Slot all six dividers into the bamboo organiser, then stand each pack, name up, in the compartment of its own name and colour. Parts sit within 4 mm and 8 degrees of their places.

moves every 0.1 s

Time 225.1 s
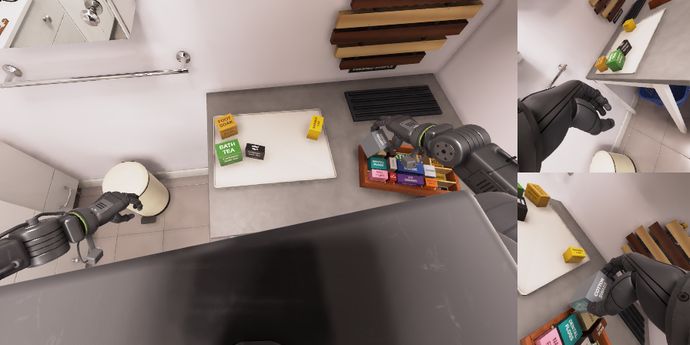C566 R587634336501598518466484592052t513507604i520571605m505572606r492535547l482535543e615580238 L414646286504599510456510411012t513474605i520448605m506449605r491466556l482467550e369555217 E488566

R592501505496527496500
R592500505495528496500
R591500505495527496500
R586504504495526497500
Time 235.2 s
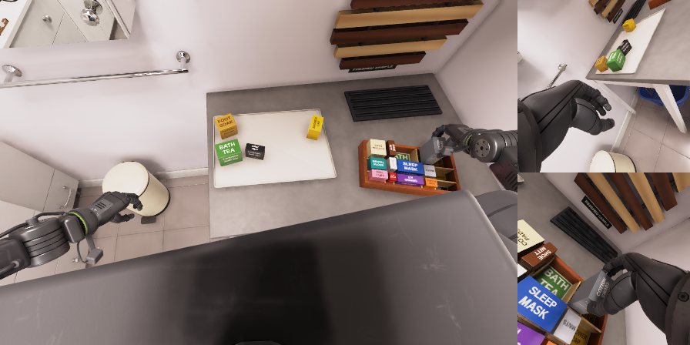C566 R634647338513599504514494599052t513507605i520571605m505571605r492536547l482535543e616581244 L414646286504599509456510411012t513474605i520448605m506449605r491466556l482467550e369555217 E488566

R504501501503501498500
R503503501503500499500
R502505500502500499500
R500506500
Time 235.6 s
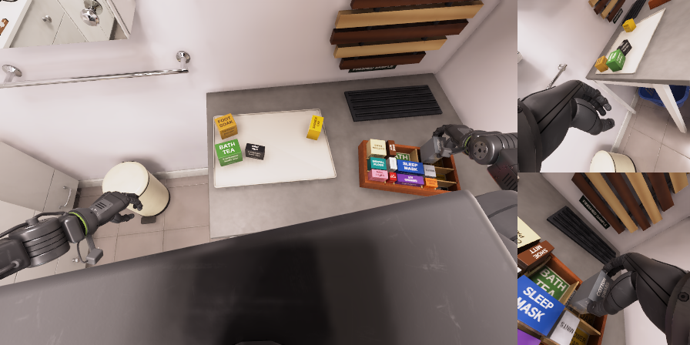C566 R635648339514599507514491599052t513507605i520571605m505571605r492536547l482535543e615582244 L414646286504599509456510411012t513474605i520448605m506449605r491466556l482467550e369555217 E488566

R500506499
R500505499
R500503499
R499502499
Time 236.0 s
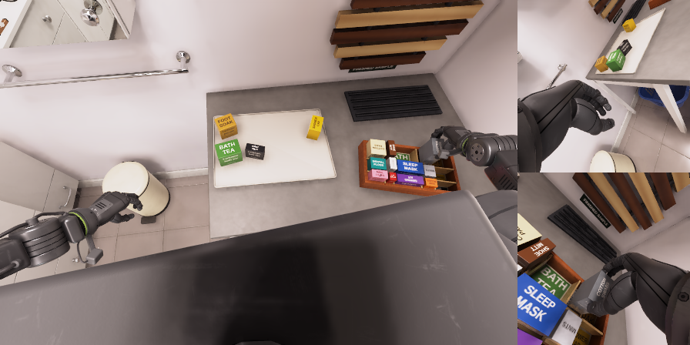C566 R635650339515599507514491599052t513507605i520571605m505571605r492536547l482535543e615583244 L414646286504599509456510411012t513474605i520448605m506449605r491466556l482467550e369555217 E488566

R498501498
R497501497
R497500497
R497501497
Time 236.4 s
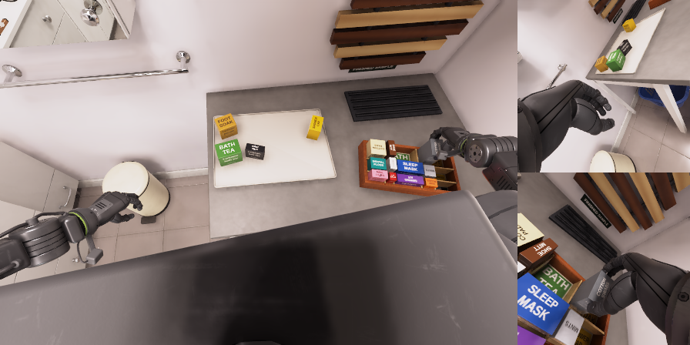C566 R635650338515599507514491599052t513507605i520571605m505571605r492536547l482535543e614583243 L414646286504599509456510411012t513474605i520448605m506449605r491466556l482467550e369555217 E488566

R498503498
R500505499500500502500
R502506500499500503500
R503506501499500504500
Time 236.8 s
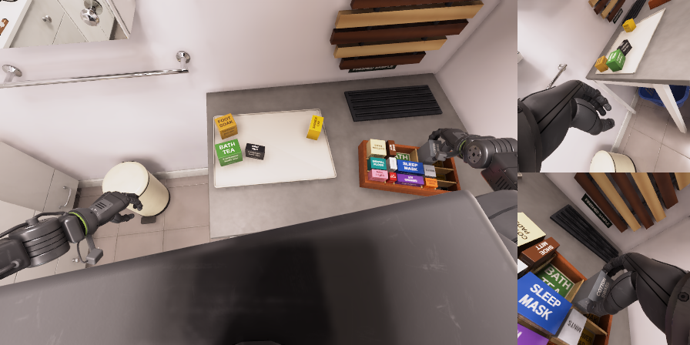C566 R635652338513599507514492599052t513507605i520571605m505571605r492536547l482535543e614584244 L414646286504599509456510411012t513474605i520448605m506449605r491466556l482467550e369555217 E488566

R504506501498500504500
R504506501498500504500
R503506501498500504500
R504506501499500504500
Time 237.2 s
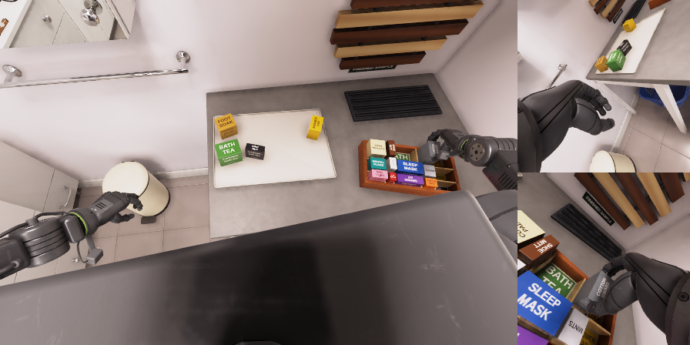C566 R636654339509599505514494599052t513507605i520571605m505571605r492536547l482535543e615582247 L414646286504599509456510411012t513474605i520448605m506449605r491466556l482467550e369555217 E488566

R503506500499501504500
R504506501499501503500
R503506501499500503500
R503506501499500503500
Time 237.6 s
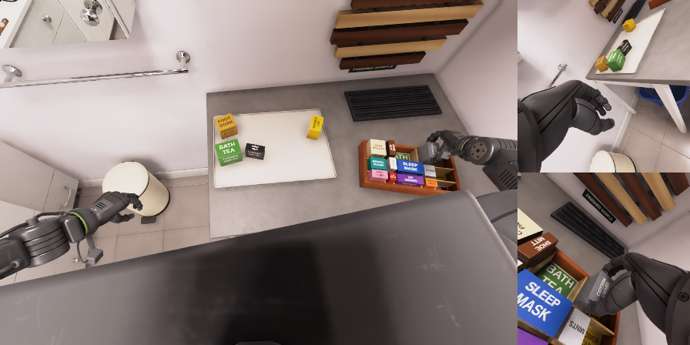C566 R637657339505600503515496599052t513507605i520571605m505571605r492536547l482535543e616582250 L414646286504599509456510411012t513474605i520448605m506449605r491466556l482467550e369555217 E488566

R502507500
R502506500499500502500e500499508
R501506499
R501504499
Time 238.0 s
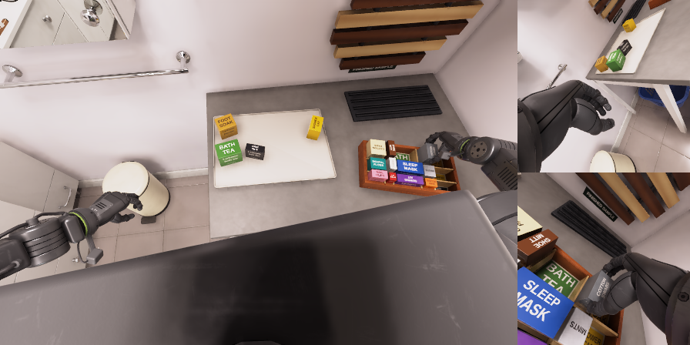C566 R637659339503600502515497599052t513507605i520571605m505571605r492536547l482535543e615582252 L414646286504599509456510411012t513474605i520448605m506449605r491466556l482467550e369555217 E488566

R500503499
hold
hold
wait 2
Rt500509499i500496500m499496500
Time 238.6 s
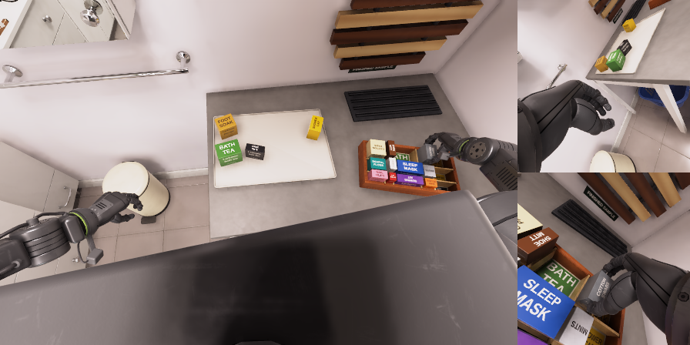C566 R637660340502600502515497599052t513507605i520571605m505571605r492536547l482535543e615582252 L414646286504599509456510411012t513474605i520448605m506449605r491466556l482467550e369555217 E488566

R500498499t500503500i500499500m500499500
R500497499t500499500i500501500m500501500
R500495499t500499500i500501500m500501500
R500490499t500498500i500502500m500502500
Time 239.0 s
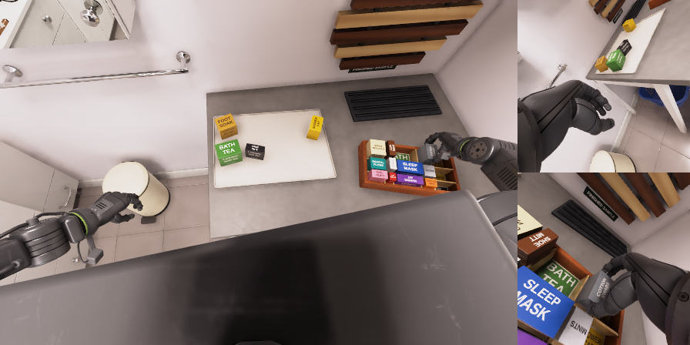C566 R637659339502600502515497599055t513505605i520573605m505573606r492536547l482535543e615582252 L414646286504599509456510411012t513474605i520448605m506449605r491466556l482467550e369555217 E488566

R499483499t500498500i500503500m500502500
R495477499t500497500i500503500m500503500
R488475500i500503500m500503500r500499501l500499501
R473481501
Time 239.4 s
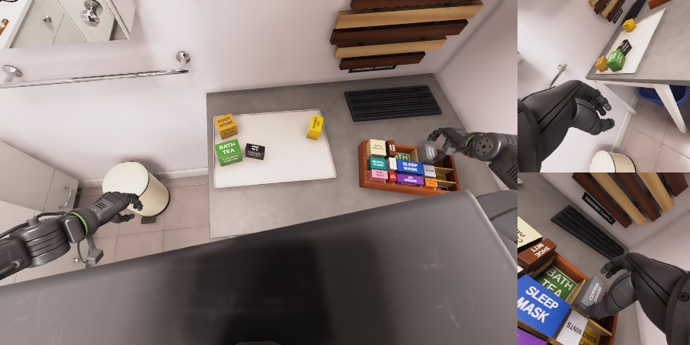C566 R635653340503600502515497599062t513502605i520576605m505576606r492535547l482535543e617578250 L414646286504599509456510411012t513474605i520448605m506449605r491466556l482467550e369555217 E488566

R457488502500501501500r500498505l500498504
R438495502r500499504l500499503
R425498503
R417499503500501500500r500500502l501500501
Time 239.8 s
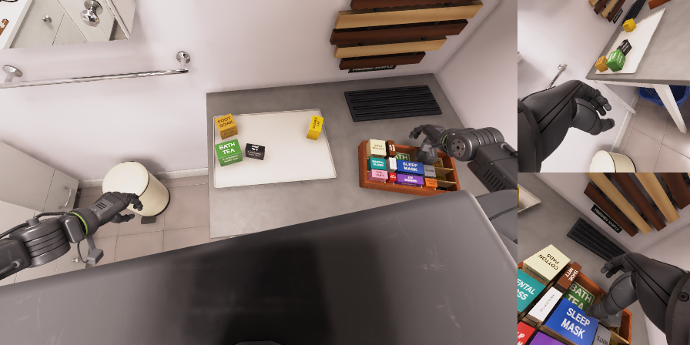C566 R617651340502600502516498599063t513502605i520577605m505577606r492534552l481533546e615583246 L414646286504599509456510411012t513474605i520448605m506449605r491466556l482467550e369555217 E488566

R413498504500501500500l501500501
R412498505500501500500r500500502l500500501
R412498505500501501500l500500501
R412498505500501501500r500500502l500500501
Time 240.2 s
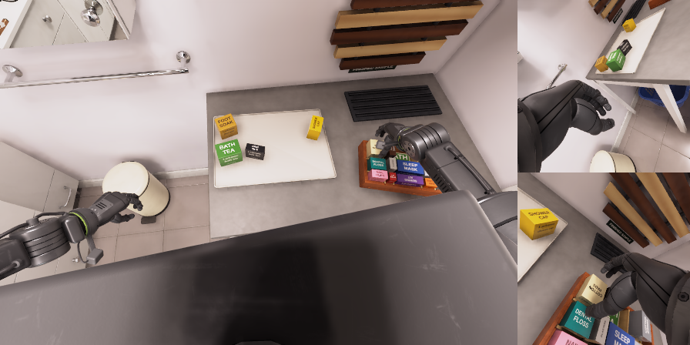C566 R589651342502600501517498599063t513502605i520577605m505577606r492534554l482533548e606595246 L414646286504599509456510411012t513474605i520448605m506449605r491466556l482467550e369555217 E488566

R412498504500501501500l500500501
R412499504500501501500r500500502l500500501
R412499504500501501500l500500501e454536523
R412499504500501501500e450533525
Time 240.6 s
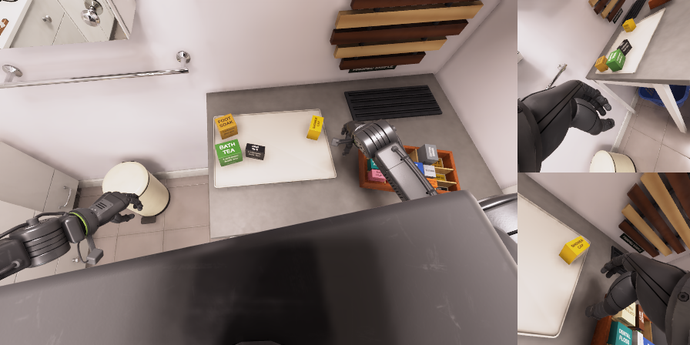C566 R562651343502600501519499598063t513502605i520577605m505577606r492534556l482533549e593608251 L414646286504599509456510411012t513474605i520448605m506449605r491466556l482467550e369555217 E488566

R412498504500501501500l501500501
R412498504
R412499504500501501500
R413499504e424522517
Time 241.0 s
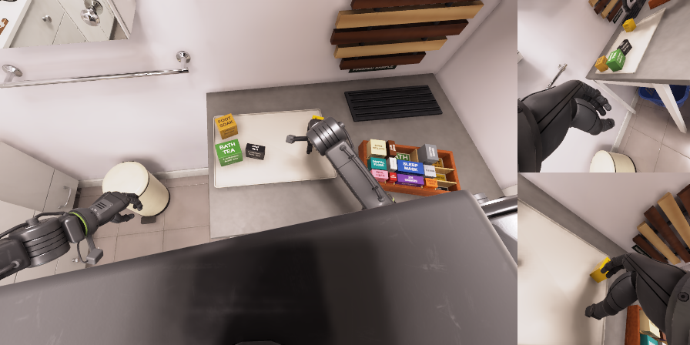C566 R538651344501600501520499598063t513502605i520577605m505577606r492534556l482533550e575617259 L414646286504599509456510411012t513474605i520448605m506449605r491466556l482467550e369555217 E488566

R413499503500501501500e411519508
R413501503e410512505
R416505503500501501500
R426514502
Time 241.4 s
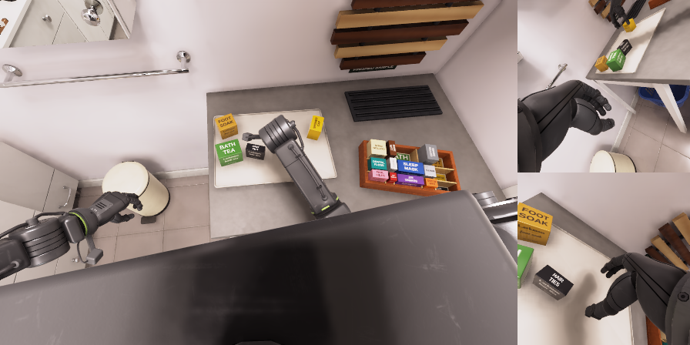C566 R511651346501600500521500598063t513502605i520577605m505577606r492534556l483533550e549621262 L414646286504599509456510411012t513474605i520448605m506449605r491466556l482467550e370554217 E488566

R441523502e465495517
R462526501500500501500e483496515
R479524500e494497511
hold
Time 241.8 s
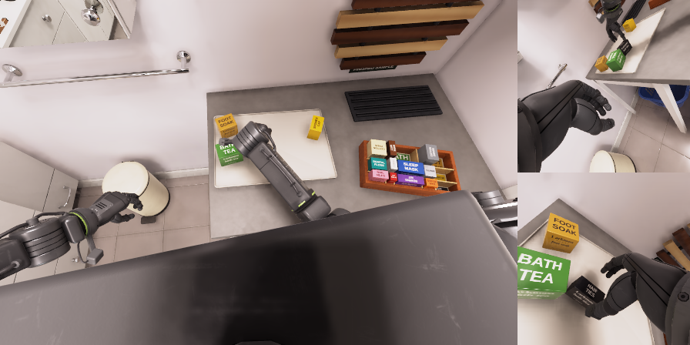C566 R494659346501600500522500598063t513502605i520577605m505577606r492534556l483533550e540620266 L414646286504599509456510411012t513474605i520448605m506449605r491466556l482467550e370555217 E488566

R498508499
hold
hold
hold
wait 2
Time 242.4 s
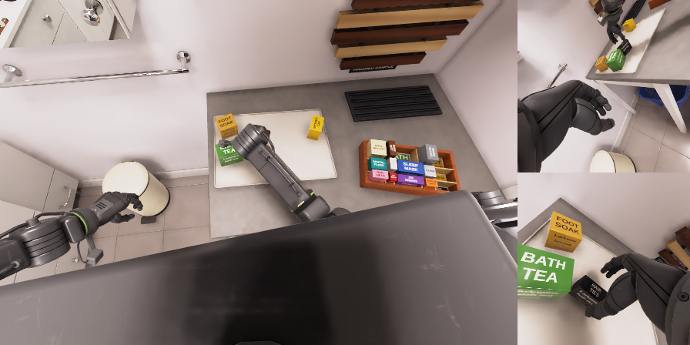C566 R494661346500600500521500598063t513502605i520577605m505577606r492534556l483533550e540620266 L414646286504599509456510411012t513474605i520448605m506449605r491466556l482467550e370555217 E488566

R502500500
R503500500
hold
R502499500
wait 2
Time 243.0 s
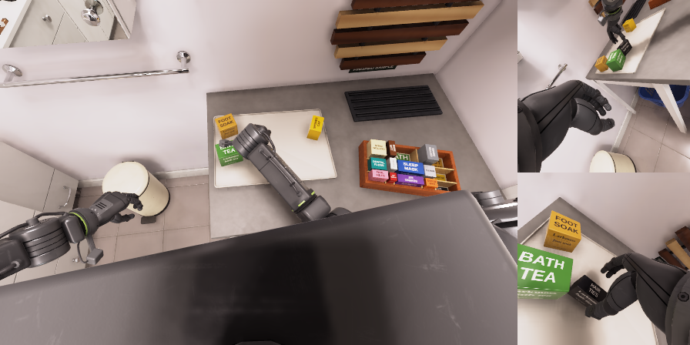C566 R494661347500600500521500598063t513502605i520577605m505577606r492534556l483533550e540620266 L414646286504599509456510411012t513474605i520448605m506449605r491466556l482467550e370555217 E488566

R501496499t500505500i500495500m500495500
R501494499t500510500i500489500m500489500
R501494499t500511500i500488500m500488500
R501497499t500501500i499500500m500499500
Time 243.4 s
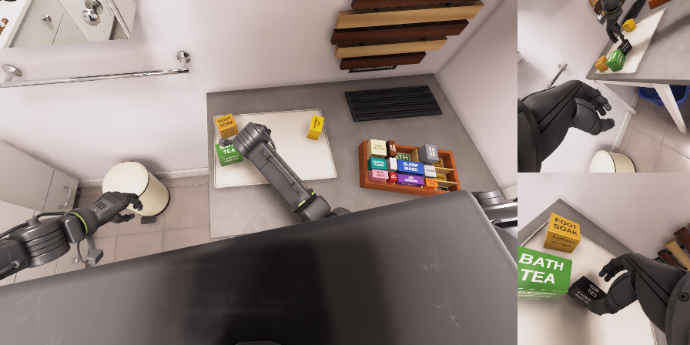C566 R494659347500600500521500598043t513511605i520566605m505566606r492534556l483533550e540620266 L414646286504599509456510411012t513474605i520448605m506449605r491466556l482467550e370555217 E488566

R501501499t500506500i499498500m500497499r500500499l500500499
R501504499t500501500i500497500m500497500l500500501
R501505499t500503500m500496500
Rt500502500i500499500m500498500l500500501
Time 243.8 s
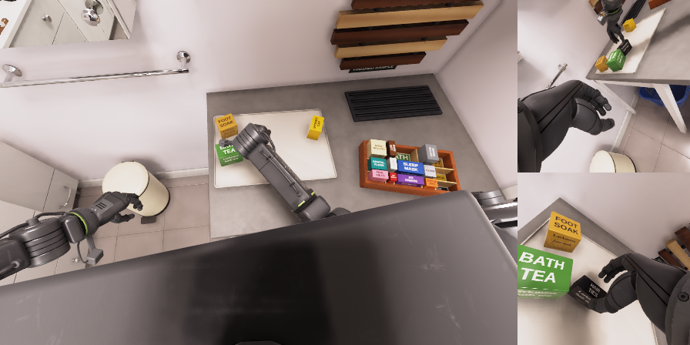C566 R494661347500600500521500598039t513513605i520564606m505564606r492534555l482533550e540620266 L414646286504599509456510411012t513474605i520448605m506449605r491466556l482467550e370555217 E488566

Rt500508499i500497500m500496499r500500499l500500499
Rt500501500i500499500m500499500r500500501l500500499
Rt499500500m500501500r500500501
Rt500498500
Rm500501500
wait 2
R501496500
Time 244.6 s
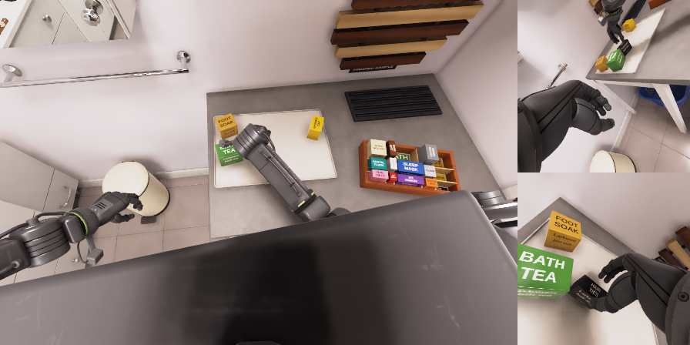C566 R494661346500600500521500598035t513515604i520563606m505564605r492534556l482533550e540620266 L414646286504599509456510411012t513474605i520448605m506449605r491466556l482467550e370555217 E488566

R502493500
hold
hold
R501501499
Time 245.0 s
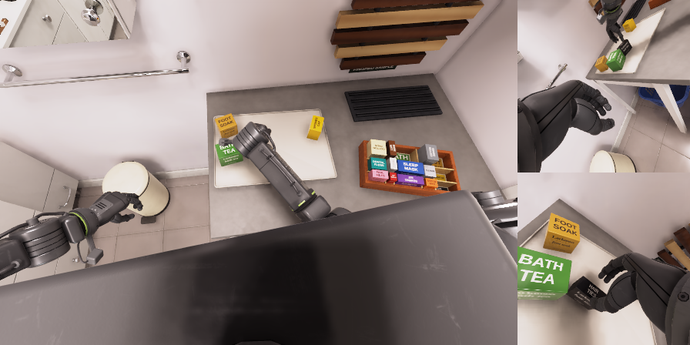C566 R494659347500600500521500598035t513515604i520563606m505564605r492534556l482533550e540620266 L414646286504599509456510411012t513474605i520448605m506449605r491466556l482467550e370555217 E488566

R501505499
hold
hold
hold
